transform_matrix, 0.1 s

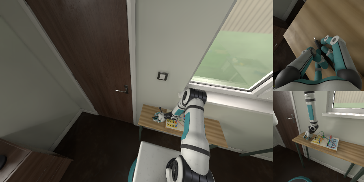R 541 120 21, 13 63 -77, -15 -75 -64, 25, tips 0 28 100, 24 -8 146, 11 13 146, -10 13 146, -23 -8 146. Base. Camera 19 207 1016, 65 17 -74, 25 -97 0
matrix: 0.980 -0.153 0.130 0.541 -0.201 -0.753 0.626 0.120 0.002 -0.640 -0.768 0.021; gripper: 0.025; thumb: 0.000 0.028 0.100; index: 0.024 -0.008 0.146; middle: 0.011 0.013 0.146; ring: -0.010 0.013 0.146; little: -0.023 -0.008 0.146
base: 0.000 0.000 0.000

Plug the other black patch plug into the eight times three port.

matrix: 0.980 -0.153 0.130 0.541 -0.201 -0.753 0.627 0.120 0.002 -0.640 -0.768 0.019; gripper: 0.011; thumb: 0.000 0.027 0.099; middle: 0.003 0.005 0.142; ring: -0.002 0.006 0.141
